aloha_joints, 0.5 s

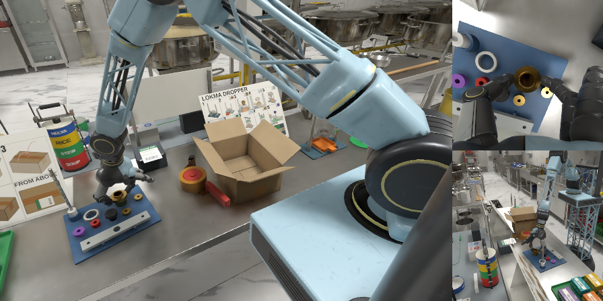R joints -35 53 4 97 -27 15 127, 673 461 855, 26 12 -96, 42 -91 0, 50, tips 0 -38 176, 30 117 164, 0 35 178, -30 120 161. Torso joints 588. Camera -86 406 1470, 74 -37 -56, -46 -89 -3
[-0.614, 0.917, 0.074, 1.702, -0.463, 0.268, 2.215, 0.33, 0.000, -0.038, 0.176, 0.030, 0.117, 0.164, 0.000, 0.035, 0.178, -0.030, 0.120, 0.161, 0.588]

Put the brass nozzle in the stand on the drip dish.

[-0.605, 0.882, 0.087, 1.712, -0.452, 0.294, 2.199, 0.23, 0.000, -0.023, 0.173, 0.030, 0.103, 0.173, 0.000, 0.015, 0.173, -0.030, 0.105, 0.171, 0.588]
